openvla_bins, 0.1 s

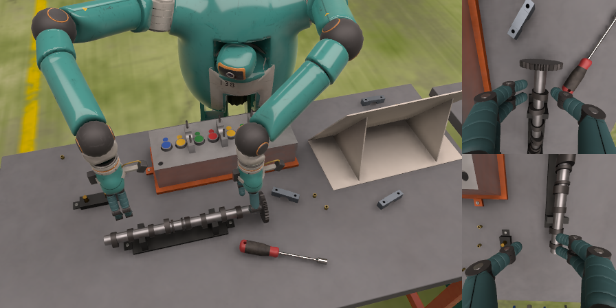R -267 114 993, 1 62 79, 31 75 -59, 53, tips 0 -36 145, 12 35 147, -12 34 147. L 46 115 1039, 1 62 78, 24 76 -60, 36, tips 0 27 146, 12 -26 147, -12 -26 147. Base. Camera 991, -1 -62 -78

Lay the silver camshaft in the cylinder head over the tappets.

125 142 128 128 130 130 109 128 128 128 128 128 128 128 128 128 128 129 128 128 128 128 74 128 128 128 128 128 128 128 128 128 128 128 128
